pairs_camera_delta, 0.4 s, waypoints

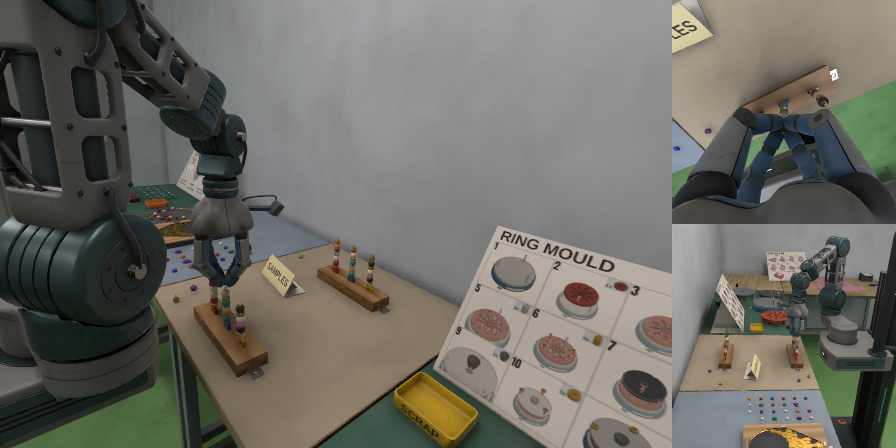R -213 99 620, -7 95 31, -50 23 -83, 9, tips 0 -14 157, 13 0 157, 0 13 157, -14 0 157. Base. Camera 442, 7 -95 -31

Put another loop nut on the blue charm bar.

position x=-1 y=+9 z=+3 rotation rx=+0.2 ry=-1.7 rz=-0.6 grip=-9 thumb thumb_x=+0 thumb_y=+4 thumb_z=-3 index index_x=-8 index_y=-1 index_z=-4 middle middle_x=+0 middle_y=-7 middle_z=-3 ring ring_x=+7 ring_y=-1 ring_z=-3 | base forward=+0 left=+0 turn_left=+0.0
